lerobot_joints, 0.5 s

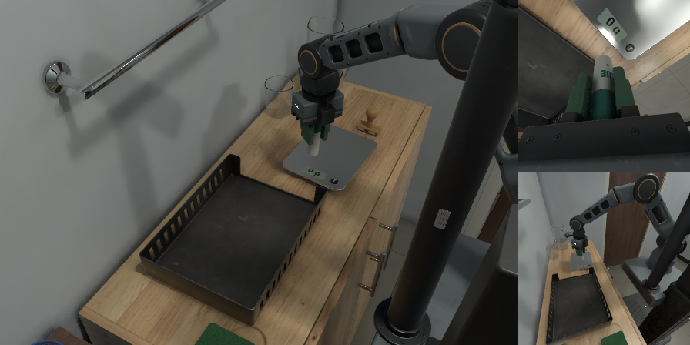R joints -66 36 88 0 55 14, 267 467 157, 0 0 -100, 79 -61 0, 25. Torso joints 512. Camera -530 173 821, 64 35 -68, 48 -88 0
{"j1.pos": -66.1, "j2.pos": 36.3, "j3.pos": 88.4, "j4.pos": 0.0, "j5.pos": 55.5, "j6.pos": 14.0, "grip.pos": 26, "t1.pos": 512.1}

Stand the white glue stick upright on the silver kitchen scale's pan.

{"j1.pos": -55.2, "j2.pos": 47.6, "j3.pos": 73.6, "j4.pos": -0.3, "j5.pos": 58.8, "j6.pos": 3.3, "grip.pos": 0, "t1.pos": 512.1}
